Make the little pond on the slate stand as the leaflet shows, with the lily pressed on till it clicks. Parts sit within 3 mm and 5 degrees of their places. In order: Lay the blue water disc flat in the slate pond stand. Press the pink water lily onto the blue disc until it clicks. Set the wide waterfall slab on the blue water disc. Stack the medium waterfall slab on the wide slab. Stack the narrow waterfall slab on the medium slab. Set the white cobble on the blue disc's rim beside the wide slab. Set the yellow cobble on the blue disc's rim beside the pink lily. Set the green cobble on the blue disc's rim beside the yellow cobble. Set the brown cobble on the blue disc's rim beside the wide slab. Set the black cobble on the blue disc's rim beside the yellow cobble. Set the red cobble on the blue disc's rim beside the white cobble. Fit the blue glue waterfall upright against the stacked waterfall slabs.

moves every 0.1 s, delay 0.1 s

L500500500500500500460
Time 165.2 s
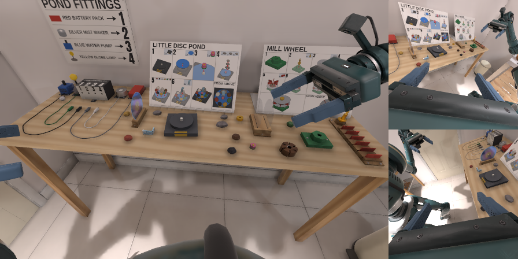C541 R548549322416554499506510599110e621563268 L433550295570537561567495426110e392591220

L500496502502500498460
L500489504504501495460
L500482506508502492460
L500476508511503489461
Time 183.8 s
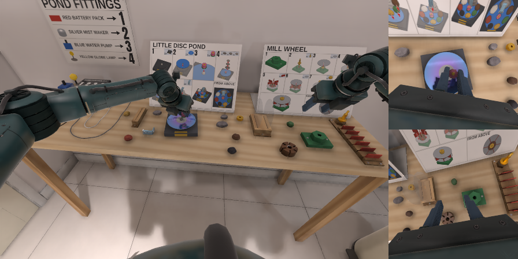C541 R603580365505587550600500490051e622557270 L494599386523584549591500459019e423548313

L496500502
hold
hold
hold
L501506500
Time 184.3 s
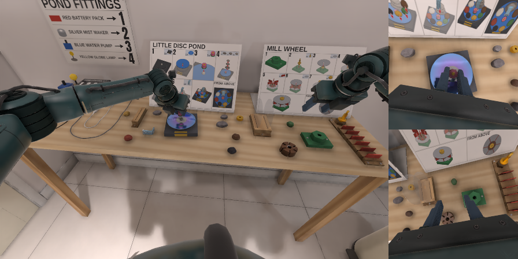C541 R603580365505587550600500490051e622557270 L492599387522584549592500460019e421548313

L502512500
L501513500
L500510500
L500508500
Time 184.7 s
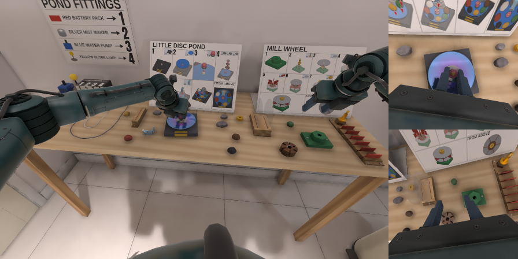C541 R603580365505587550600500490051e622557270 L492604387522584549592500460019e422549313

L500508500500499501500
L500508500
L499509500
hold
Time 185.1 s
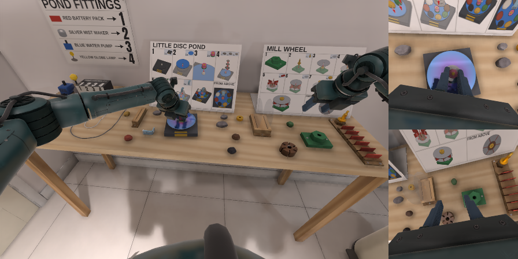C541 R603580366505587550600500490051e622557270 L492605388521584550592500461019e422551313

L499509500499500500500
hold
hold
L499503500
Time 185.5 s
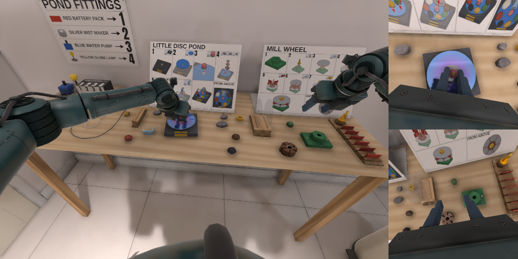C541 R603580366505587550600500490051e622557270 L493605388522584550592500461019e422551313

L499499500
L499498500
hold
hold
hold
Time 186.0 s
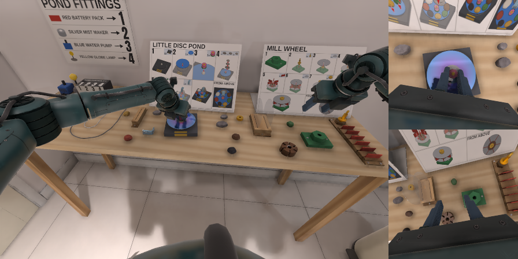C541 R603580365505587550600500490051e622557270 L492605387522584549592500461019e422551313

R494500491500500500490 L499499500
R488501481500499500500 L499500500500500500510
R482501471499498500500
R477501463499498500500 L500499500
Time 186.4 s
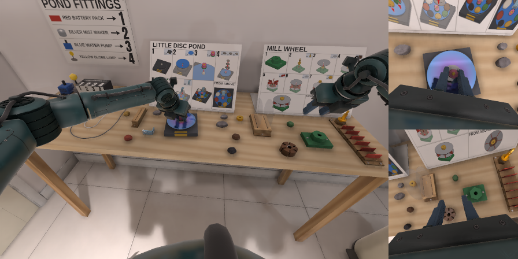C541 R599580360504587550600500491041e623558268 L492605388522584549592500461026e422551313

R475501459499497500500 L501490500e500491501
R475502458498497500500 L499480498
R475502459498497501500 L488475490500498500500
R476502463498497501500 L477476480499496500511
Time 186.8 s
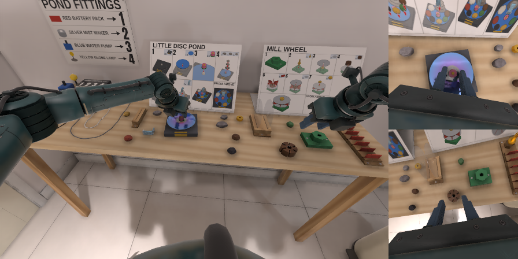C541 R588581342502587549600500496041e628558259 L491600387521584550592500461029e421548313

R481501470 L469478474499495500500
R487501479499499500500 L466481471499494501500
R494501489 L464482470499494501500
L464483470498494500500
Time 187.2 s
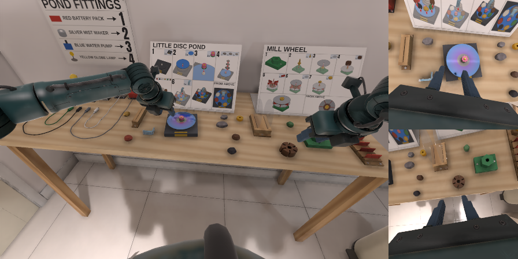C541 R581581331501588548600500498041e630558254 L478591375517585551595500468040e407543307

R500500500 L464482470498494500500
L465482469498494500500
L464482469498494500500
L464482470498494500500
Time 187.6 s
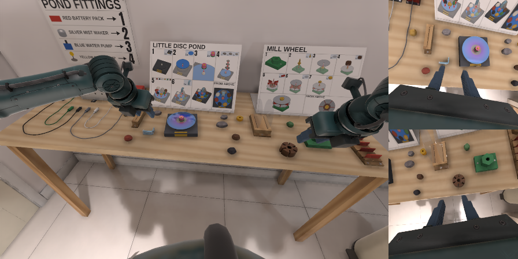C541 R581581330501588547600500498041e631557253 L462583362512586550597500477040e393540296

L466483471499494501500
L469484472499494501500
L475487478499496500500
L482492485498497500500
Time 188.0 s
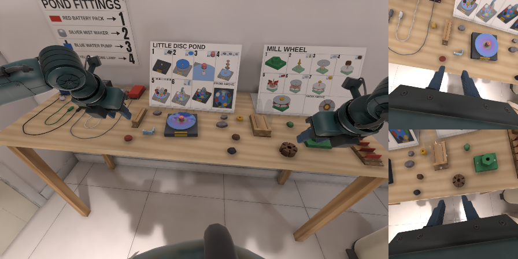C541 R581581330501588547600500498041e631557253 L447575350507586550599500486040e382538283

L491496493
hold
L500500500500500500500
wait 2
B503503500
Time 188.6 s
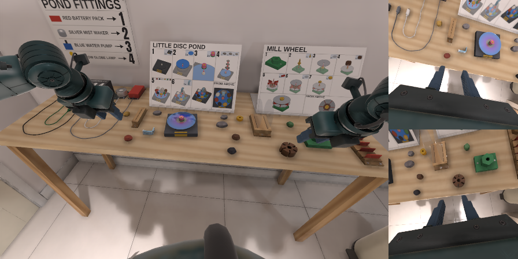C541 R581581330501588547600500498041e631557253 L444574347506587549599500487040e379537278

B507508500
B513513500
B518518500
B522522500
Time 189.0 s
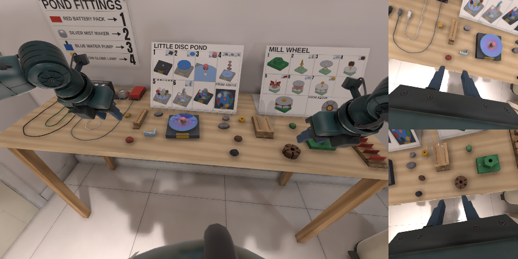C541 R581581330501588547600500498041e631558254 L444574348506587550599500487040e379537278

B526527500
B529530501
B532533501
B534535500
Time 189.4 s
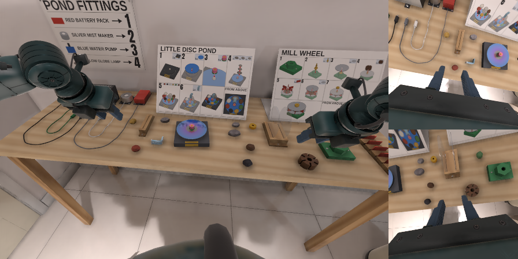C541 R581581330501588547600500498041e631558254 L444574348506587549599500487040e379537278

B535536500
B535536500
B535535500
B533533500
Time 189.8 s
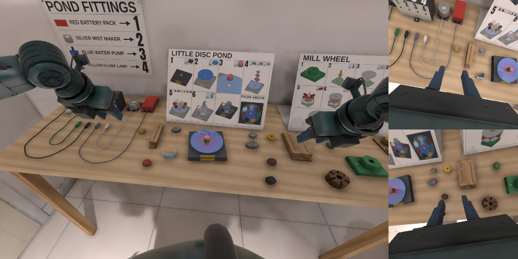C541 R581581330501588547600500498041e631557253 L444574347506587549599500487040e379537278

B531532501
B528529501
B525525500
B521521500
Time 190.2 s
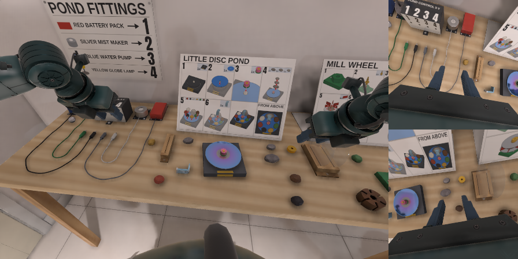C541 R581581330501588547600500498041e631557253 L444574347506587549599500487040e379537278

B517517500
B511512500
B506506500
hold
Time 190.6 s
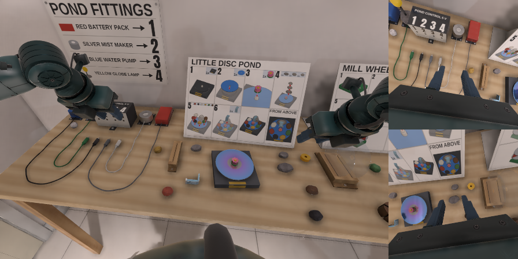C541 R581581330501588547600500498041e631557253 L444574347506587549599500487040e379537278

hold
hold
hold
hold
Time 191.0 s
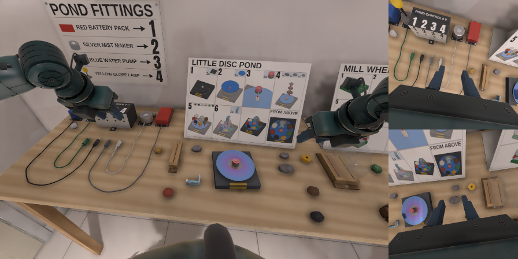C541 R581581330501588547600500498041e631557254 L444574348506587549599500487040e379537278

R501512500500500500524
R501526500
R502538500
R502543501
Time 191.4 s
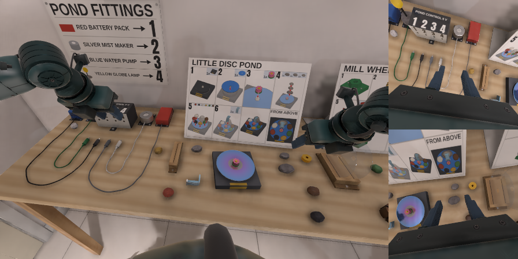C541 R581589330501588547600500498058e631559252 L444574347506587549599500487040e379537278

R501538500
R501527500
R501514500
hold
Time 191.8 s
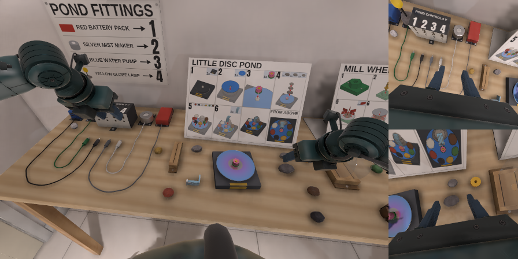C541 R582604330501588547600500498065e631563248 L444574347506587549599500487040e379537278

hold
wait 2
R496508502500499500500
R492516505500498500500
R492520505
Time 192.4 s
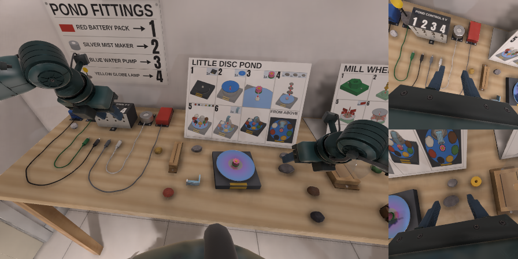C541 R581605331500588547600500499065e630564248 L444574348506587549599500487040e379537278

R495519503500499500500
R497518501
R499515501
R500508501
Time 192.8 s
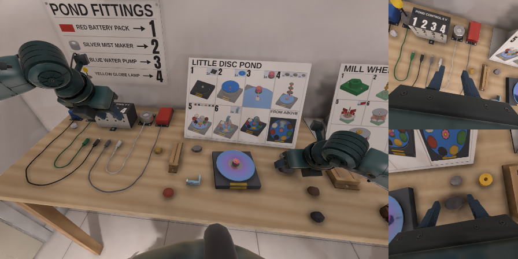C541 R579614332500588547600500500065e628568249 L444574348506587549599500487040e379537278

hold
R500500499
R500500499500500500460
R500500500500500500460
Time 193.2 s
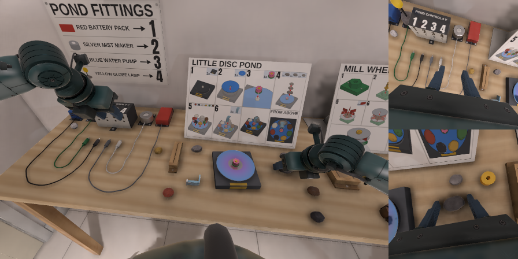C541 R579616332499588547600500501065e628569249 L444574348506587549599500487040e379537278

R500500500500500500460
R500500500500500500460
R500500500500500500490
R500500500500500500490
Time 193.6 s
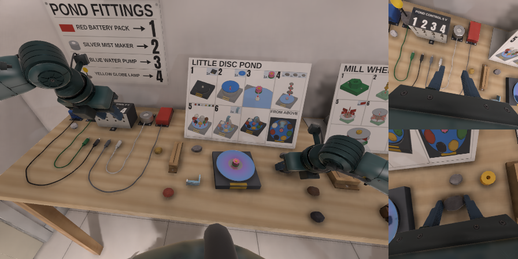C541 R579616332500588547600500501050e628569249 L444574348506587549599500487040e379537278

R500500500500500500490
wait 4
R499489500
R496479501
R485475504
R470477506
